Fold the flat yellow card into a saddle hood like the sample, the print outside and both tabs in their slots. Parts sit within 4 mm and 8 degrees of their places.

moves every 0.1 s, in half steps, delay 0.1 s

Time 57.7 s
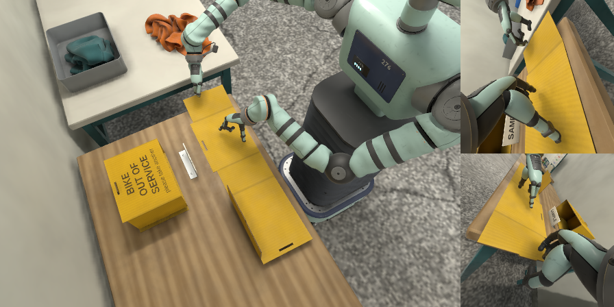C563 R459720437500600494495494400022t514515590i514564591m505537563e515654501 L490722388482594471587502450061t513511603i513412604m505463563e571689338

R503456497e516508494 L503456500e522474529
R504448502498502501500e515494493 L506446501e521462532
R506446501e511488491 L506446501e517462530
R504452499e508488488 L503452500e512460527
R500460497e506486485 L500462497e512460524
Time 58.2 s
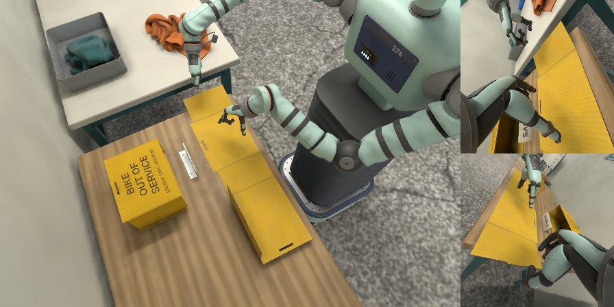C563 R459707437499600493494493400022t514515590i514564591m505537563e519652501 L490709388480594471587503450061t513511603i513412604m505463563e575683344

R500464497e507486484 L500464497e512462524
R502472499502500499500e506488482 L503472497e515464524
Re504500483 L506486501500500500500e512480524
R504498499 Le504496515
L502500499
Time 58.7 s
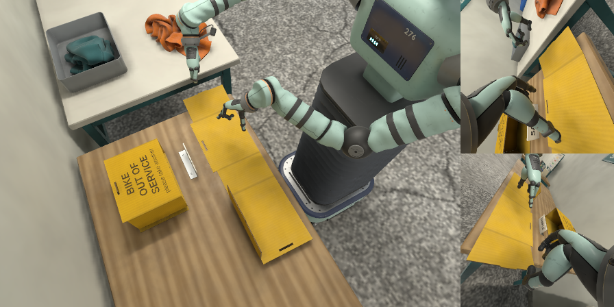C563 R459701437500600494494494400022t514515590i514564591m505537563e521649497 L490703388481594471587502450061t513511603i513412604m505463563e579674350

hold
hold
R502500506495512491500t500498500i500502500 L526498465497506503500e512508449
R502508512490522482500t499493502i499508502 L550504432492512506500e527510392
R502510512491526479500t499488507i499513508 L559510417492514506500e534500375
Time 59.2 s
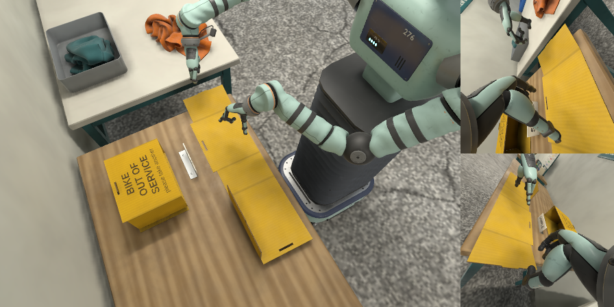C563 R459702438504599491488492401023t514514590i514565591m505537563e521650498 L493704383478593470585503447061t513511603i513412604m505463563e581675346

R501510510491528479500t499486512i499516513 L557510416494514505500e547502393
R500512513489528478500t501483511i500516510 L557510419492514506500e560512419
R500514516489528478500t502486506i500511504 L556510420492514506500e566510427
R500512516488528479500t500490501i501505500 L556510420492514506500
R500512513488528479500 L556510417492514506500
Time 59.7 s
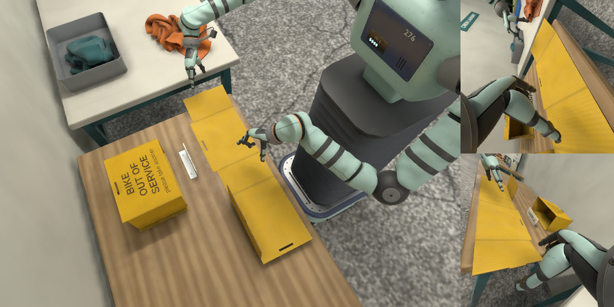C563 R459706441521595477460487409057t514492604i512588604m505537563e523653498 L507707360468589467577504436061t513511603i513412604m505463563e595678319

R500512513491528479500 L556510417492514506500
R500512513491528479500 L556510417492514506500
R502512512488528479500 L554510418492514506500
R502514514488528479500 L554510418491514508500
R502512514491526479500 L554510421491514508500
